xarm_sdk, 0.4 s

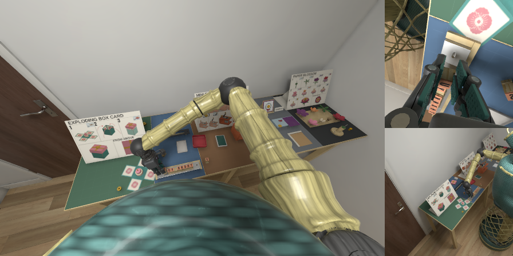R 402 196 70, -11 -24 -96, 95 25 -17, 21. Base. Camera 126 1 818, 62 1 -78, 2 -100 0
arm.set_servo_cartesian([402.3, 195.7, 70.0, -169.8, 11.8, 106.5])
arm.set_gripper_position(161)
base.move(0.0, 0.0, 0.0)

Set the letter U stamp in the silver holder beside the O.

arm.set_servo_cartesian([402.4, 196.3, 64.2, -169.9, 11.7, 106.6])
arm.set_gripper_position(126)
